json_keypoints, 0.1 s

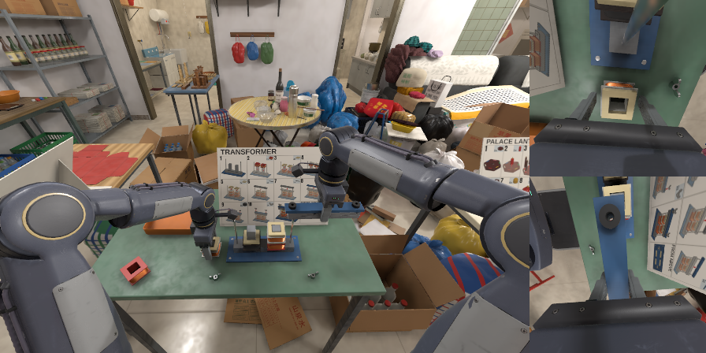R 470 -172 192, 0 0 -100, 100 1 0, 32. L 478 179 26, 0 1 -100, -100 -1 0, 76. Base. Camera 61 -1 627, 80 -1 -60, -1 -100 0
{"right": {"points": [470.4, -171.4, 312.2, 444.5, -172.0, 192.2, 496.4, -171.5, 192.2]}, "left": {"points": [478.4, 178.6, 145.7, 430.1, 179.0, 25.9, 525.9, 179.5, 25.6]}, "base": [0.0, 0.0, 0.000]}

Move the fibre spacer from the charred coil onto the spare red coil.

{"right": {"points": [469.8, -171.2, 317.5, 450.3, -171.8, 197.5, 489.8, -171.4, 197.5]}, "left": {"points": [478.4, 172.4, 188.1, 432.0, 172.5, 68.3, 523.7, 173.8, 67.9]}, "base": [-0.1, -0.1, -0.001]}
